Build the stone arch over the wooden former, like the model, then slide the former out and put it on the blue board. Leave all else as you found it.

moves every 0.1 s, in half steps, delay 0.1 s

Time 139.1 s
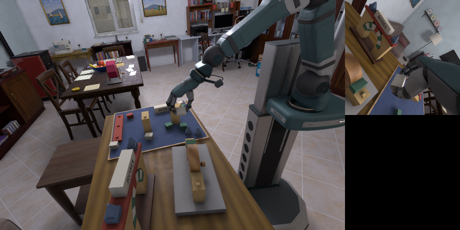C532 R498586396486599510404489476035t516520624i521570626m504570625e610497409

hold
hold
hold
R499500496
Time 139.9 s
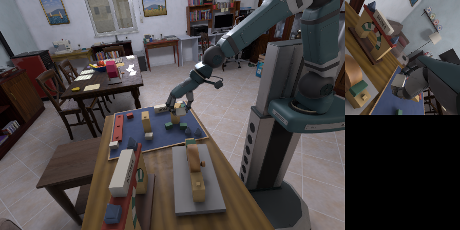C532 R498586396486599510403489476035t515520624i521570626m504571626e610497409

B503500501
B509500502
B513500502
B509500502
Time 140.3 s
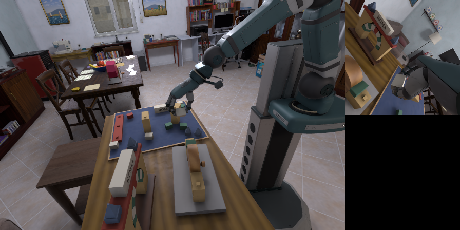C532 R498586395486599509403489476035t515520624i521570626m504571626e610497408

hold
hold
hold
hold
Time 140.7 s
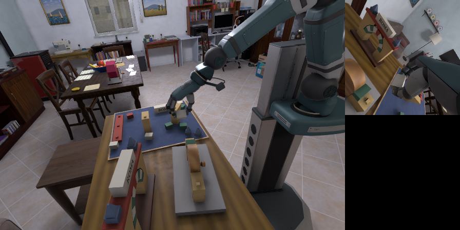C532 R498586392486599509404489476035t515520624i521570626m504571626e610497405

hold
hold
R505510494496504498500t502516497
R511520488491508494500
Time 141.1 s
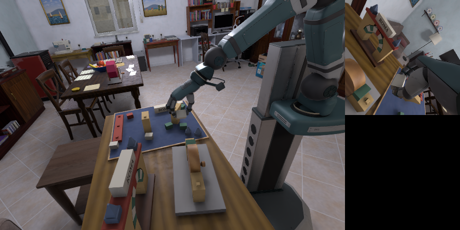C532 R498587392487599509403489476035t515520624i521570626m504571626e610497405

R516528484487512492500
R519534482486514490500
R522540480483516490500
R522542480483516490500
